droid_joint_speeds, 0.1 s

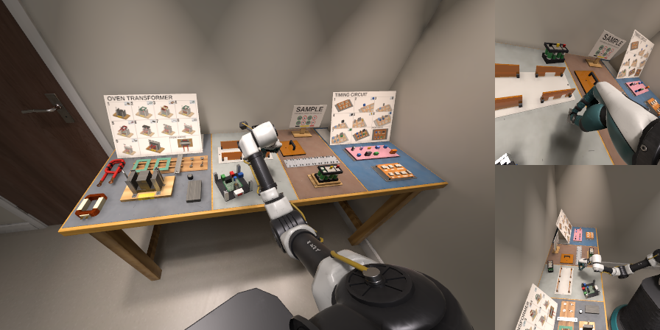R joints 39 18 89 -14 -93 55, 581 -432 90, 18 1 -98, 45 -89 7, 0, tips 15 39 124, 17 52 126, 7 44 63, -10 43 56, -22 42 50. Torso joints 286. Base. Head -30 38. Camera 108 -47 566, 63 -39 -67, -50 -87 4

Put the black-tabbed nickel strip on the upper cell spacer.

[-0.26, 0.59, 0.40, 1.01, 0.14, -0.38, 1.00, 0.000, 0.000, 0.000, 0.000, 0.000, 0.000, 0.000, 0.000, 0.000, 0.000, 0.000, 0.000, 0.000, 0.000, 0.000, 0.000, 0.000, 0.000, 0.00, 0.00, 0.00]
